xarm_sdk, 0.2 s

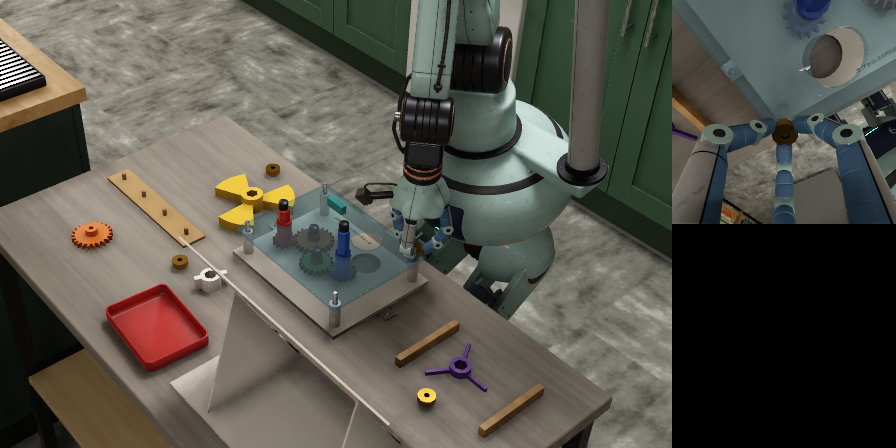R 254 172 69, -1 -1 -100, -89 -46 1, 21, tips 0 -18 145, 17 9 145, -15 9 145. Base. Camera 1171 1030 1115, -51 -59 -63, -77 64 2
arm.set_servo_cartesian([254.5, 171.7, 68.9, 179.4, -0.2, -62.6])
arm.set_gripper_position(125)
arm.move_thumb(0.0, -18.2, 145.1)
arm.move_index(17.3, 9.0, 145.4)
arm.move_middle(-15.1, 9.0, 144.9)
base.move(0.0, 0.0, 0.0)

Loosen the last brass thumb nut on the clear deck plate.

arm.set_servo_cartesian([254.7, 170.3, 69.9, 179.4, -0.2, -62.6])
arm.set_gripper_position(134)
arm.move_thumb(0.0, -20.2, 145.2)
arm.move_index(19.3, 10.0, 145.4)
arm.move_middle(-17.1, 10.0, 144.9)
base.move(-0.1, -0.1, 0.0)
